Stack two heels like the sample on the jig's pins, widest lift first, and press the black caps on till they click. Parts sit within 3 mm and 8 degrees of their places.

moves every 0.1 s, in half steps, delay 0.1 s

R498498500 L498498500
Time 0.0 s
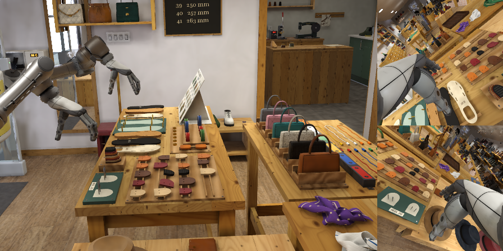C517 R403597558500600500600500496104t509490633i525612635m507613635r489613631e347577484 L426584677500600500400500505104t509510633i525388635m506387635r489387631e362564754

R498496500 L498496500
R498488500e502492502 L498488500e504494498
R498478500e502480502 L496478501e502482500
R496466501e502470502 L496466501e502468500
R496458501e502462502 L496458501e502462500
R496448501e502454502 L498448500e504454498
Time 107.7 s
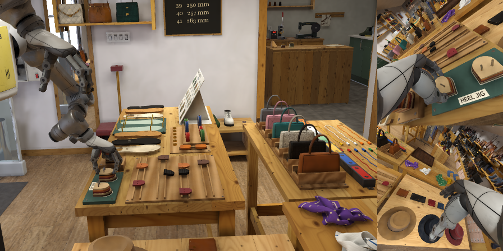C517 R422541487500600500597500477104t509490633i525612635m507613635r489613631e352521425 L416647601501600500401501484048t513483634i526420635m507418635r489454560e374591684

Lt500489498
Lt500489499
Lt500489499
Lt500489499
Lt500489498
Lt500489498
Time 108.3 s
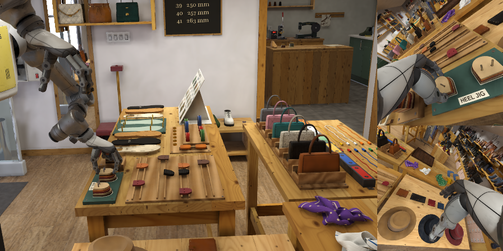C517 R422541487500600500597500477104t509490633i525612635m507613635r489613631e352521425 L416647601501600500401501484048t513483634i526420635m507418635r489454560e374591684

Lt500489499
Lt500489499
Lt500489499
Lt500489499
Lt500489499
Lt500489499
Lt500489498
Lt500489498
Lt500489499
Lt500489499
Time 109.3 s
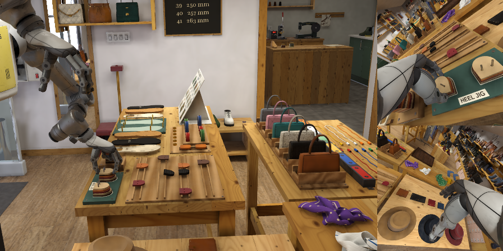C517 R422541487500600500597500477104t509490633i525612635m507613635r489613631e352521425 L416647601501600500401501484048t513483634i526420635m507418635r489454560e374591684

Lt500489499
Lt500489499
Lt500489499
Lt500489499
Lt500489499
Lt500489498
Lt500488498
Lt500489499
Lt500489499
Lt500489499
Lt500489499
Lt500489499
Lt500488499
Lt500488499
Lt500489498
Lt500489498
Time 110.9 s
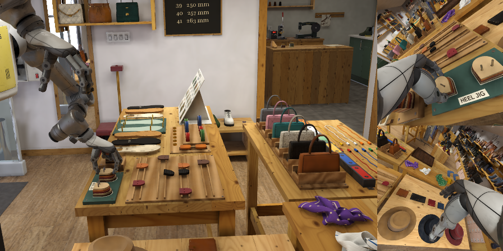C517 R422541487500600500597500477104t509490633i525612635m507613635r489613631e352521425 L416647601501600500401501484048t513483635i526420635m507418635r489454560e374591684

Lt500489498
Lt500489499
Lt500489499
Lt500489499
Lt500488499
Lt500488499
Lt500489499
Lt500489499
Lt500489498
Lt500489498
Lt500489498
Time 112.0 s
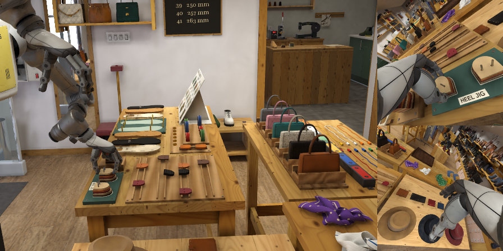C517 R422541487500600500597500477104t509490633i525612635m507613635r489613631e352521425 L416647601501600500401501484048t513483634i526420635m507418635r489454560e374591684

Lt500489499
Lt500489499
Lt500489499
Lt500488499
Lt500488499
Lt500489498
Lt500489498i499504499
Lt500489498m500505500
Lt500489499
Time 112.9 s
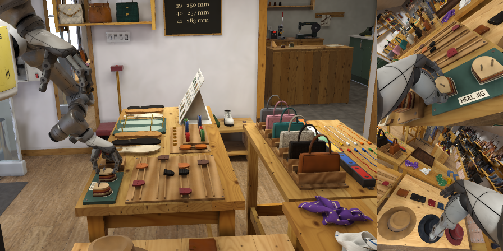C517 R422541487500600500597500477104t509490633i525612635m507613635r489613631e352521425 L416647601501600500401501484048t513483634i526420635m507418635r489454560e374591684

Lt500489499
Lt500492499i499503500m500503500
L497504503t500498500i500501500m500501500
L497506503t500501500i500499500m500499500
hold
L498504501t500501500i500499500
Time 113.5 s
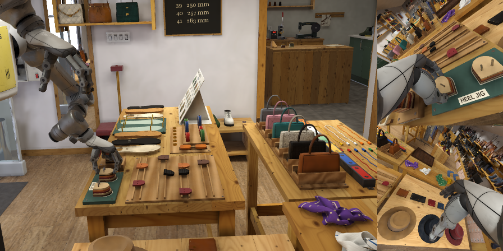C517 R422541487500600500597500477104t509490633i525612635m507613635r489613631e352521425 L416648601500600500401500484050t513484634i526419635m507417635r489454560e374591684

Lt500501500i500499500m500499500
L498498501t499503500i500497500m500496500
L499492503t499504500i500493500m500494500r500501504e509494501
L499484503500504500500t500502500i500492500r500501506e512490504
L499474503500518500500i500496500m500498500r500501506e519476519
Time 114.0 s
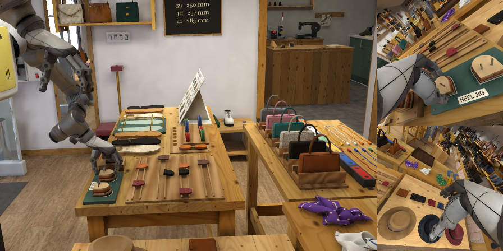C517 R422541487500600500597500477104t509490633i525612635m507613635r489613631e352521425 L416648601500600500401500483058t512487634i526414635m507412635r489454561e375591684

L498466501500532500500r500501506e525460532
L501462502500538500500r500501505e530448539
L504464505498538501500r500501503
L510468511498540501500r500501502
L516474518500540500500
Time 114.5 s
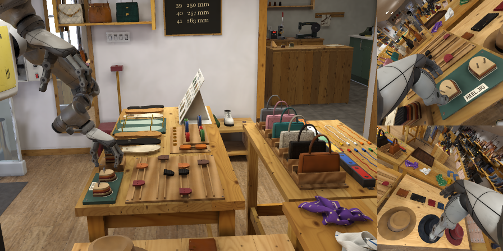C517 R422541487500600500597500477104t509490633i525612635m507613635r489613631e352521425 L417640602500600500400500509061t512488634i526410635m507410635r489456570e380581692

L520480523500540500500
L523486524498540501500
L523488526498540501500e519422538
L525488525498538501500e521424531
L525488525500538500500e519426527
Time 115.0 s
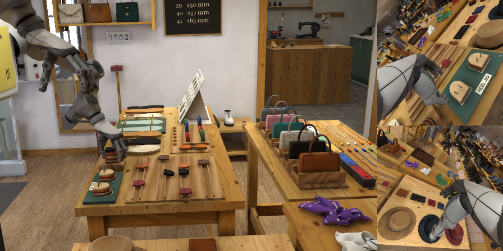C517 R422541487500600500597500477104t509490633i525612635m507613635r489613631e352521425 L422635607500600500410500544061t512488634i526410635m507410635r489457571e385563703

L525490525500540500500
L525490523498540501500
L525488525498540501500
L525488525500538500500
L525490523500538500500
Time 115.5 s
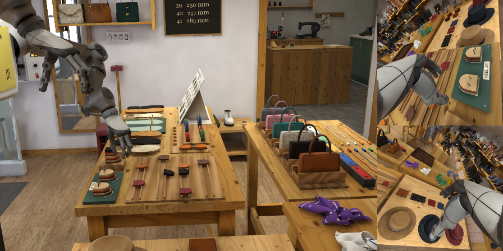C517 R422541487500600500597500477104t509490633i525612635m507613635r489613631e352521425 L429633613500600500431500573061t512487634i526410635m507410635r489457571e389545709

L524494522500540500500
L525494523500540500500
L525496525500538500500
L525498523499538503500
L525502523501540502500
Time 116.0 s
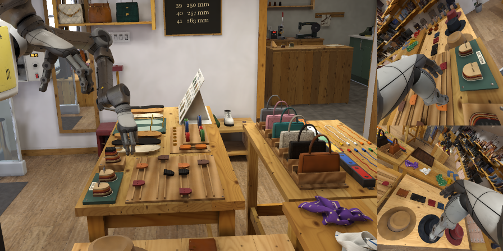C517 R422541487500600500597500477104t509490633i525612635m507613635r489613631e352521425 L436631619501600500461500592061t512487634i526410635m507410635r489457571e397529707

L525506523500540500500
L525510523500538500500
L522510522502538499500e573452421
L522510522503540501500e562470427
L520512523503540501500e548488440
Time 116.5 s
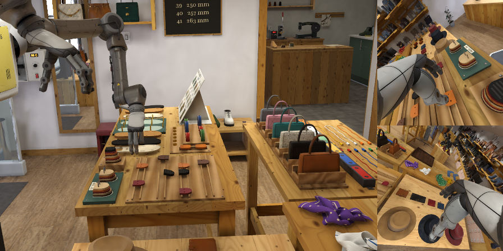C517 R422541487500600500597500477104t509490633i525612635m507613635r489613631e352521425 L443633626501600499495501600061t512487634i526410635m507410635r489457571e414512693

L521514525503540501500e537506452
L522514522501540502500e529518461
L522514522501540502500e524528469
L522514522500538500500e519536475
L522514522500538500500e515540476
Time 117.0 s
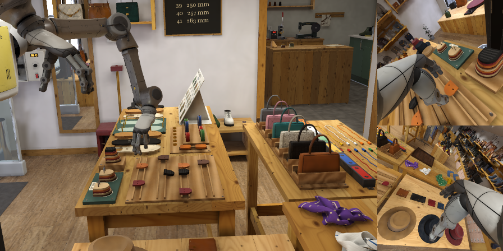C517 R422541487500600500597500477104t509490633i525612635m507613635r489613631e352521425 L449637632500600499531501595061t512487634i526410635m507410635r489457571e422514682

L520514523502540499500e514546479
L522512522502540499500e512548479
L522512522500538500500e511550477
L522514522500538500500e511554475
L522512522502540499500e510554473
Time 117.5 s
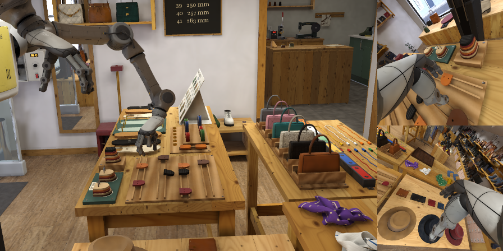C517 R422541487500600500597500477104t509490633i525612635m507613635r489613631e352521425 L455641638500600499562501578061t512487634i526410635m507410635r489457571e424524678

L522512522502540499500e511552469
L521512520500538500500e512550465
L521512520500538500500e510548461
L522512522502538499500e511544456
L522514522502540499500
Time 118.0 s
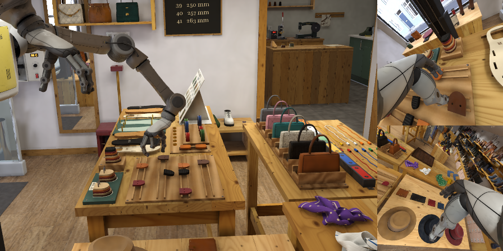C517 R422541487500600500597500477104t509490633i525612635m507613635r489613631e352521425 L461644644500600499586501552061t512487634i526410635m507410635r489457571e426536672

L521514520502540499500
L521512520502540499500
L521512520502538499500e501546453
L516510516501530497500e503542463
L508506512501522497500
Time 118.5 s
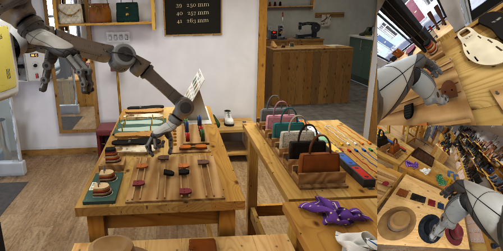C517 R422541487500600500597500477104t509490633i525612635m507613635r489613631e352521425 L468648650499600500598501519061t512487634i526410635m507410635r489457571e429546661

L504500505
L498500501500504500500
hold
hold
hold
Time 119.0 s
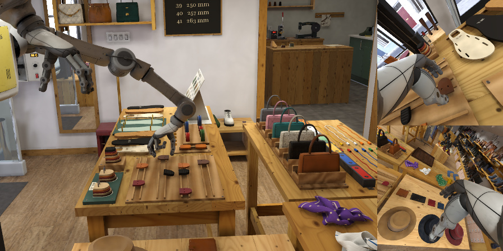C517 R422541487500600500597500477104t509490633i525612635m507613635r489613631e352521425 L469649651500600500600500509061t512487634i526410635m507410635r489457571e429549658

hold
L496496501
L494496502
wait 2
L496500499
L496512499t501496500i500504501m500503501
